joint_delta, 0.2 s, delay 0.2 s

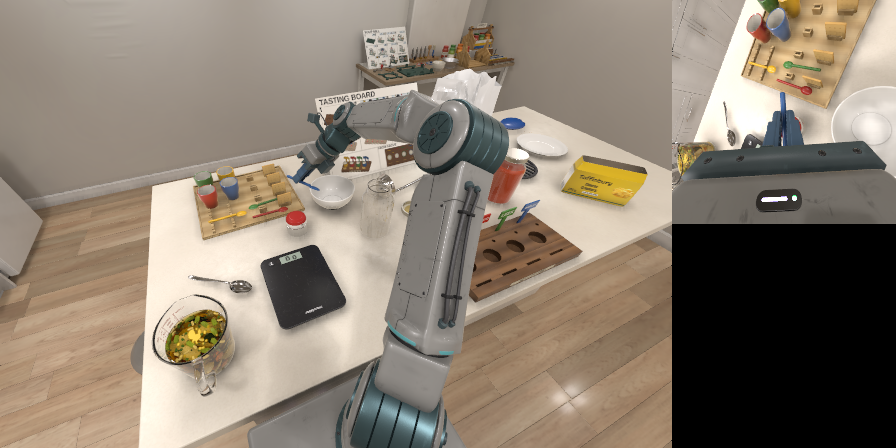R joints 48 41 46 85 12 53 -44, 663 -63 169, 30 56 -77, 48 -79 -39, 7. Torso joints 537. Base. Head -24 44. Camera -2 116 642, 66 -29 -69, -41 -91 0

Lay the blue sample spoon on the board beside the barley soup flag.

R606438461545599531635493 B500500500
